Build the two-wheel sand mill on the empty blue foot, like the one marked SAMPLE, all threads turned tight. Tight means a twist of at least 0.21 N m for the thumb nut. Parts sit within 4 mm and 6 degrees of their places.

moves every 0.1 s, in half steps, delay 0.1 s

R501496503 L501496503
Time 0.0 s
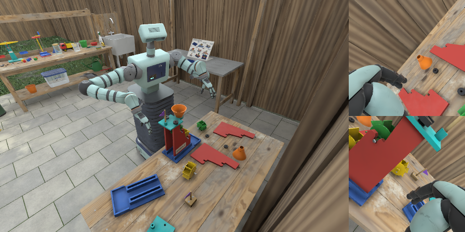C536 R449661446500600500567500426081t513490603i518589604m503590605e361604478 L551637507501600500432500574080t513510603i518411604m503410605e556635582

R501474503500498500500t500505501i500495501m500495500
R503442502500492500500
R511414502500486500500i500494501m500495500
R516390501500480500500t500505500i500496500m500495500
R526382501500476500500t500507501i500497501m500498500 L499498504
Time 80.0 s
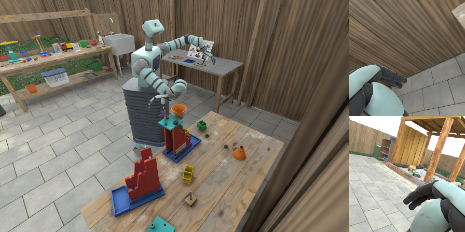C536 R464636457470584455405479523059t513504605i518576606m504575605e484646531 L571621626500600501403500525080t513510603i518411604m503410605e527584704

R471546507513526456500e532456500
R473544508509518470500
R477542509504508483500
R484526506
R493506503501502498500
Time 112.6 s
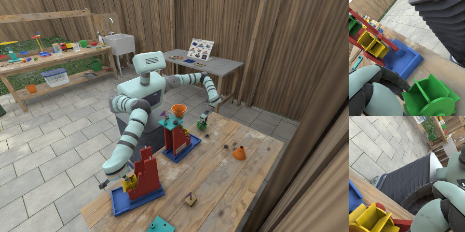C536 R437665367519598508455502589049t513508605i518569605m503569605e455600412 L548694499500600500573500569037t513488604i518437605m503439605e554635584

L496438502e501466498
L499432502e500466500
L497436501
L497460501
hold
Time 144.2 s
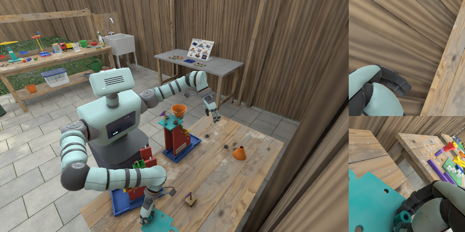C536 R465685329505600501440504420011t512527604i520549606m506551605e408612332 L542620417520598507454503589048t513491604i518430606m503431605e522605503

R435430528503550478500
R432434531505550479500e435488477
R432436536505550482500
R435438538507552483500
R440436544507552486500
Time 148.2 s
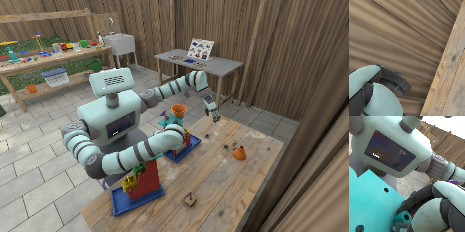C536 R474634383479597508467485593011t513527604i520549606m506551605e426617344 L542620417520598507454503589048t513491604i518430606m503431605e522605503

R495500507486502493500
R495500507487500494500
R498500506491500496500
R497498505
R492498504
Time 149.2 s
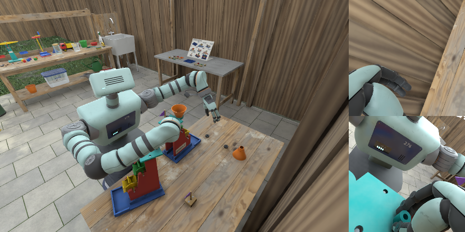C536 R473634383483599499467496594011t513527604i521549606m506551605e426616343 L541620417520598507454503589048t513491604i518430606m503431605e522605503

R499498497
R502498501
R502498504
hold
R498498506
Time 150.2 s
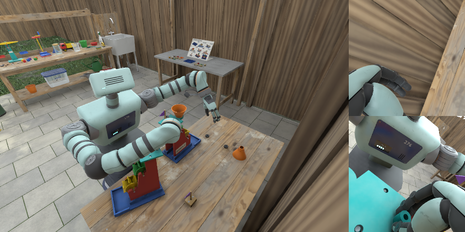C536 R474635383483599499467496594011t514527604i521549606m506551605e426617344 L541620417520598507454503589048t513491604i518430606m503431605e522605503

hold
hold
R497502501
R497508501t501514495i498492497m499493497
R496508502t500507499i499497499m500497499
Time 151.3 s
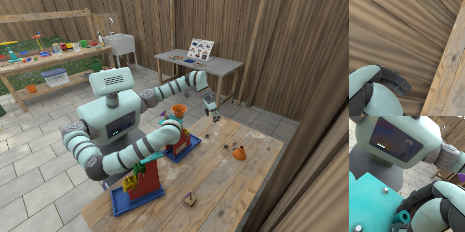C536 R474637384483599499467496594017t513523605i521553606m506554605e426619344 L541620417520598507454503589048t513491604i518430606m503431605e522605503

Rt500489499
Rt500492500
Rt500499500i499503500
hold
hold
hold
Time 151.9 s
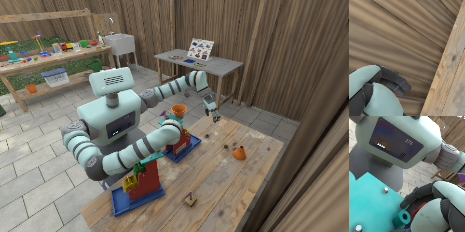C536 R474637384483599499467496594034t513516604i520563605m506562605e426619344 L541620417520598507454503589048t513491604i518430606m503431605e522605503

hold
R497494501
R497488501
R499480502
R500472500
R502464501
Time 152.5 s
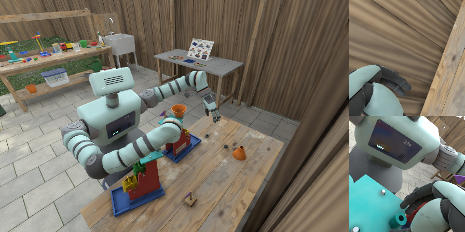C536 R475633384483599499467496594034t513516604i520563605m506562605e427616345 L541620417520598507454503589048t513491604i518430606m503431605e522605503

R503456502
R503456502
R502460501
R500474500
R497490501
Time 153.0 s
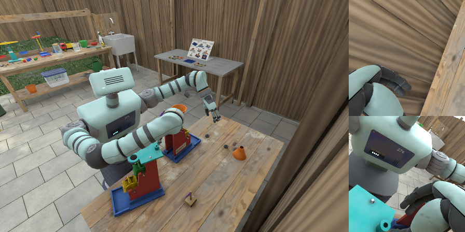C536 R476624384483599499467496594034t513516604i520563605m506562605e428607348 L541620417520598507454503589048t513491604i518430606m503431605e522605503

hold
hold
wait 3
R493498500
hold
hold
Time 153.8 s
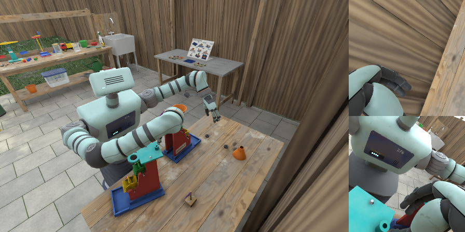C536 R476624384483599499467496594034t513516604i520563605m506562605e428607348 L541620417520598507454503589048t513491604i518430606m503431605e522605503

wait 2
Lt500503500i500496500m500498500
Lt500509501i501490501m501492501
Lt500515500i502484499m501485501
Lt500516498i502486498m502483500
Lt500511498i501491498m501487499
Lm501493499
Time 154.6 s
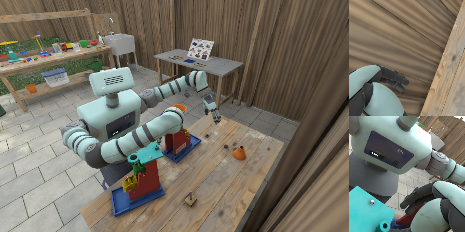C536 R476624384483599499467496594034t513516604i520563605m506562605e428607348 L541620417520598507454503589080t513508604i520412605m505413606e522605503

hold
hold
L513522514499498502500t500492501i500504501m500504500
L531550529498494503500t500488501i500509501m500510500
L543572540497490505500t500487501i500512501m500512500
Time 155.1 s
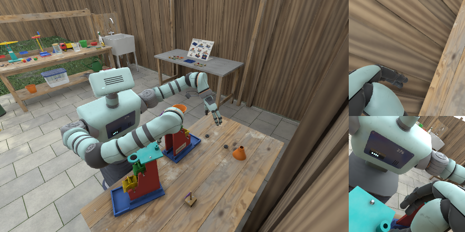C536 R476624384483599499467496594034t513516604i520563605m506562605e428607348 L545625419519598507453503588076t513504604i520415605m505414605e521607507

L550584547497488505500t500488500i500512500m500512500
L554588549495488507500t500494500i500511500m500512500
L555586547497488508500t500494500i500504500m500505500
L555586547497486508500t500495500i500504500m500505500
L555588550495486507500i501500500m500501500
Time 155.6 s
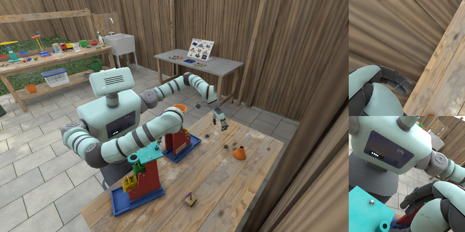C536 R476624384483599499467496594034t513516604i520563605m506562605e428607348 L562653434510599505441502581049t513491605i520429606m505429605e517611519

L555590550495486507500t500492500i500503500m500503500
L554588549495486507500t499500500i501500500m500501500
L554588549497486505500t500495500i500503500m500504500
L553590546497488505500t500503500i500501500m500501500
L546594542495488507500t500502500
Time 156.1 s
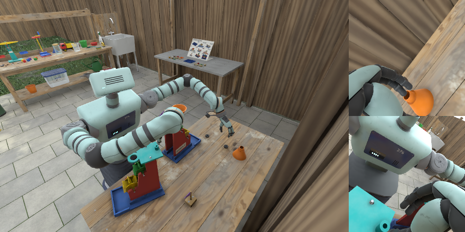C536 R476624384483599499467496594034t513516604i520563605m506562605e428607348 L577679447503600502432501573043t513488605i520431606m505432605e516617521

L540594537495486507500
L525580524498490503500e515534481
L510562510e512528482
L502532501
hold
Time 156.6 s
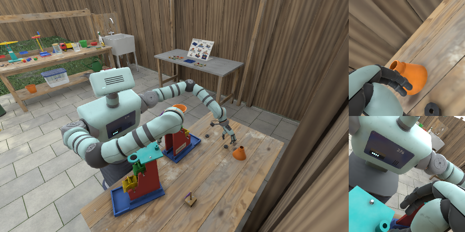C536 R476624384483599499467496594034t513516604i520563605m506562605e427607348 L583697452500600500428500569045t512489605i520431606m505432605e519625518

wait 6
L496494499
hold
hold
hold
L498512499
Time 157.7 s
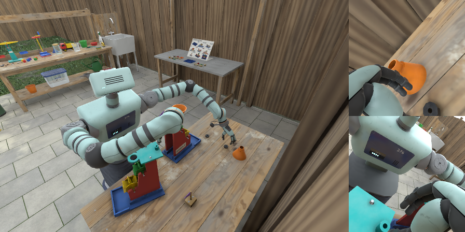C536 R476624384483599499467496594034t513516604i520563605m506562605e427607348 L582696452500600500428500569045t512489605i520431606m505432605e519625518

L497528498
L496538499499498502500
L497542501
L497538501
L497528501
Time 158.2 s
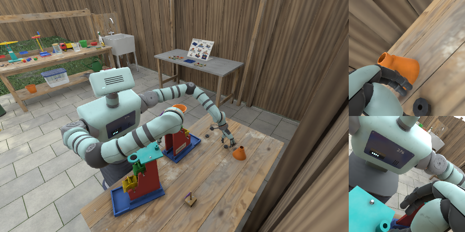C536 R476624384483599499467496594034t513516604i520563605m506562605e428607348 L582707451499600500427500568045t512489605i520431606m505432605e521630516

L497512501
hold
hold
Lt500497500i500503500m500503500
Lt500495500i500505500m500505500
Lm500505500
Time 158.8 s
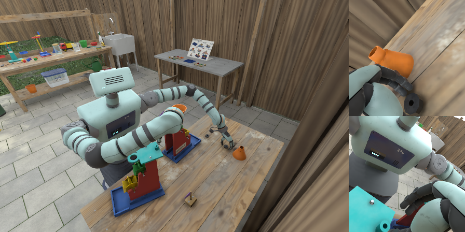C536 R476624384483599499467496594034t513516604i520563605m506562605e427607348 L582709451499600500427500568043t513488605i520432606m505433605e521631516

Lt500495500i500505500m500505500
Lt500496500i500506500m500505500
Lt500496500i500506500m500505500
Lt500496500i500506500m500505500
Lt500496500i500506500m500505500
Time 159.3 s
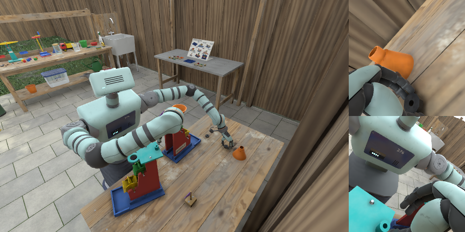C536 R476624384483599499467496594034t513516604i520563605m506562605e427607348 L582709451499600500427500568028t513482605i520441606m505441605e521631516

Lt500495500i500506500m500505500
Lt500500499i500501500m500505500
Lt500495499i499503499m500501499
Lt501488497i499505498m500503498
Lt502482496i499508498m500505497
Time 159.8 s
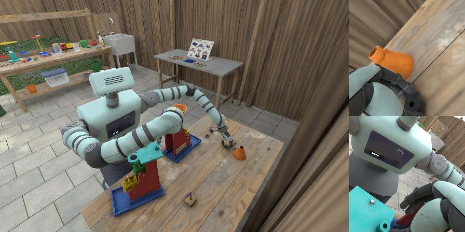C536 R476624384483599499467496594034t513516604i520563605m506562605e428607348 L582709451499600500427500568024t513481605i520445606m505444605e521631516

Li499508498m500506498
Lm500507498
L496494499t501485496i499509497
L496492499
L497484501m500507497
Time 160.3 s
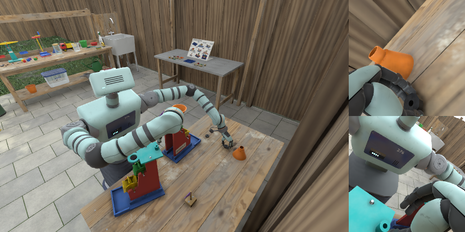C536 R476624384483599499467496594034t513516604i520563605m506562605e427607348 L582709451499600500427500568022t513479604i521445605m505444605e521631516

L498474499
L497458501
L497446501
L496442499
L496446499
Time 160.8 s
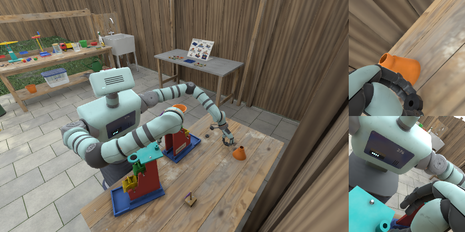C536 R476624384483599499467496594034t513516604i520563605m506562605e427607348 L582700451500600500427500568022t513479604i521445605m505444605e519626518

L498464499
hold
hold
hold
hold
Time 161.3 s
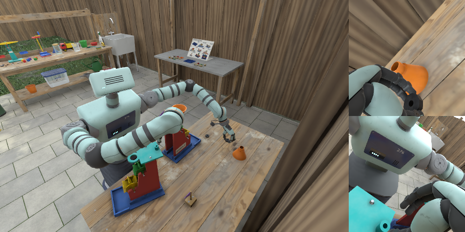C536 R476624384483599499467496594034t513516604i520563605m506562605e428607348 L583694451499600500427500568022t513479604i521445605m505444605e519624519

hold
R476496481498508499500 L479476481
R456496462498518499500 L461454458
R439494448499530497500 L446436441
R432494441497542498500 L437428430500498500500
R431494438496546499500 L435424426
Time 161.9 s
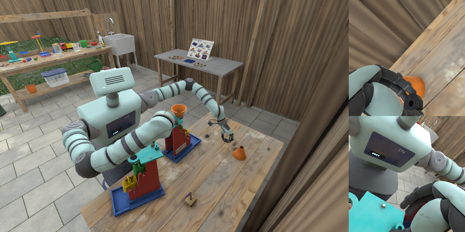C536 R465623373485599500489498599034t513516604i520563605m506562605e415614335 L572682439500600500426500568022t513479604i521445605m505444605e519620518

R433492439498546499500e423540449 L435424429500498500500
R433492442497546498500e420538457 L437426430500498500500
R432494441496546499500 L437426430501498503500
R432494441497546501500 L435424429499498502500
R432494441497546501500 L435424429500498500500e520486439
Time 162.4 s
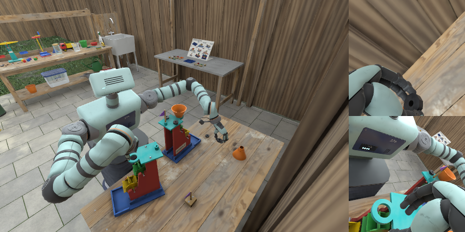C536 R448622358487599503529501596034t513516604i520563605m506562605e391623323 L557664422499600500425500566022t513479604i521445605m505444605e523618509

R433492439497546498500 L436424427500498500500
R433492439497546498500 L438428431500498500500
R432494441496546499500e412508497 L448442445
R435494443496542499500 L462456459
R444494451497528501500 L479474478
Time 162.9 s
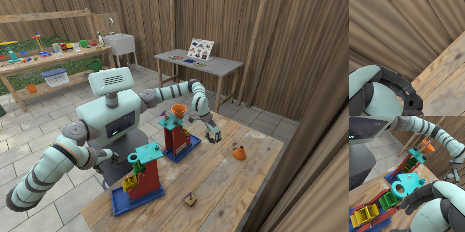C536 R430621341491599505568502573034t513516604i520563605m506562605e364625322 L541647404500600500424500565022t513479604i521445605m505444605e526613493

R457494463499514502500
R476494481
hold
hold
hold
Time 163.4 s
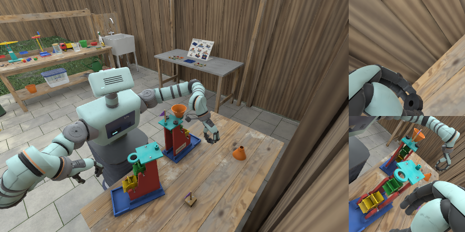C536 R422620334491599505575503566034t513516604i520563605m506562605e357624323 L540645402500600500424500565022t513479604i521445605m505444605e526612491

hold
hold
L499498504
R501498503
hold
R501496503 Lt502484496i498508498
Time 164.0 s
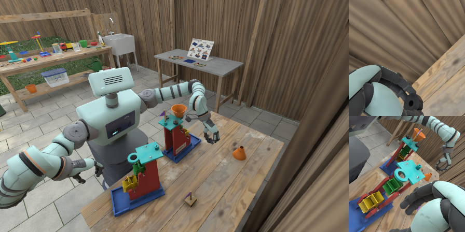C536 R423620334491599505575503566034t513516604i520563605m506562605e357624323 L540645402500600500424500565022t513479604i521445605m505444605e526613492

hold
hold
R498494503 L498492503
R497484505498500499500e494480505 L498482503e499490497
R497472505e486460510 L497470505e494478498
